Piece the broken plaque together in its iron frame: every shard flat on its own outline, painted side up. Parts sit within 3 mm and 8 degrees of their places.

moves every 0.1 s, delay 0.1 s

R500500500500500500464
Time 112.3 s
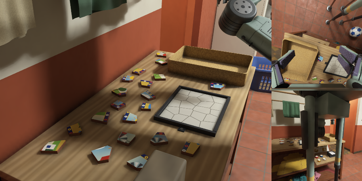C528 R646575520500600500484500401120e583550466

R500511499
R499528498
R492553491
R483576481e471528472
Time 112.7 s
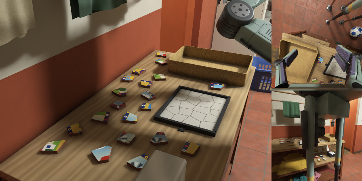C528 R645588519499600500484500401100e578556465

R471586470500497500500e464531454
R459585462500493500500e463538442
R451565466500485499500
R445540477500475499500
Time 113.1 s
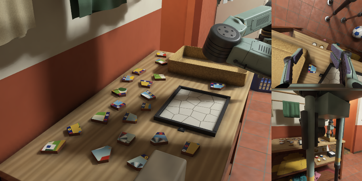C528 R629621505500600500495500400084e564570442

R441521495500467500500
R442513513500464500500
R447510530499463500500
R456509540499464501500
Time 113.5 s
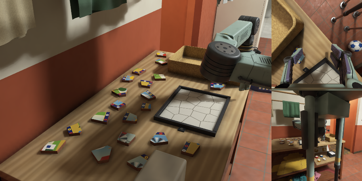C528 R605629509501600500544500410084e561573429

R466508541500468501500
R476506533501476501500
R486504522501485501500
R495502511
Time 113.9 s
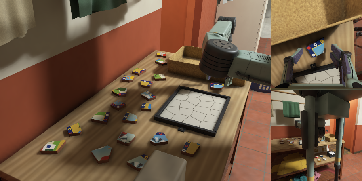C528 R593632522501600500574499432084e562573437

R500500504500499501500
hold
hold
hold
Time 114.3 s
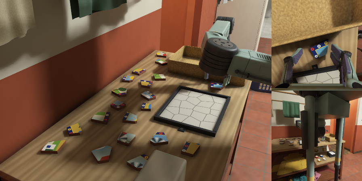C528 R593632523500600500574500433084e563573438

R500501499
R500503498
R500505496
R501507495
R501507496
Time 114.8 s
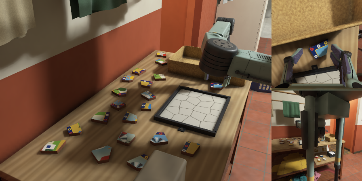C528 R593634522500600500574500433084e562574437

R500505498
hold
hold
hold
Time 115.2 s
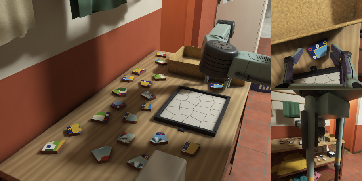C528 R593635521500600500574500433084e562574436

R500502500
R500504500
R500505500
R500506500
R500506500
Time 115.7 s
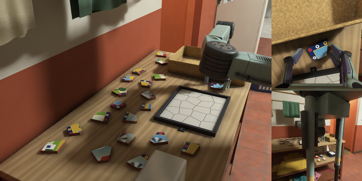C528 R593637521500600500574500433084e562575436

R500506500
R500505500
R500505500
R500500500
